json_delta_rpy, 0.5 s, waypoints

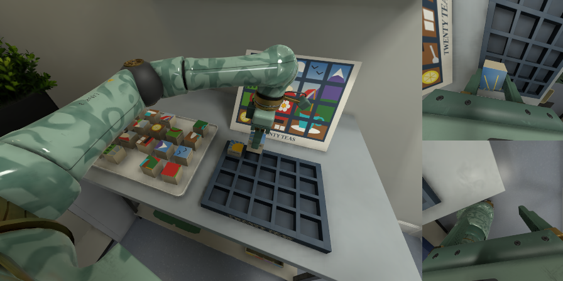R 350 -292 79, 0 0 -100, 0 -100 0, 110. L 568 97 103, -1 0 -100, -98 -17 1, 45. Base. Head 30 45. Camera 193 40 449, 61 35 -71, 50 -87 0

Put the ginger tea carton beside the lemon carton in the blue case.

{"right": {"position": {"x": -0.2, "y": 0.2, "z": 0.1}}, "left": {"position": {"x": 0.9, "y": 0.8, "z": -7.8}, "rotation": {"roll": -0.2, "pitch": -0.3, "yaw": 0.1}, "grip": 0.37}, "base": {"forward": 0.1, "left": 0.0, "turn_left": 0.0}}
